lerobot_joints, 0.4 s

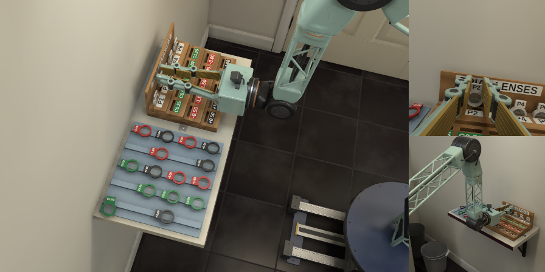R joints 0 61 117 1 -85 0, 1016 3 97, 100 -1 -5, -1 -100 0, 22. Torso joints 170. Base. Camera 784 750 1146, 7 -48 -87, -97 -24 6
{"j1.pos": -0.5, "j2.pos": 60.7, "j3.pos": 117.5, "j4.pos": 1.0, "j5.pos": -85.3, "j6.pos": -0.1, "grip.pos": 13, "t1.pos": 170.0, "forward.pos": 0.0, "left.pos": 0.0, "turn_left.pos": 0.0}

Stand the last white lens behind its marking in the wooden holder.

{"j1.pos": -0.5, "j2.pos": 61.6, "j3.pos": 116.7, "j4.pos": 1.0, "j5.pos": -84.5, "j6.pos": 0.2, "grip.pos": 7, "t1.pos": 169.9, "forward.pos": 0.0, "left.pos": 0.0, "turn_left.pos": 0.0}
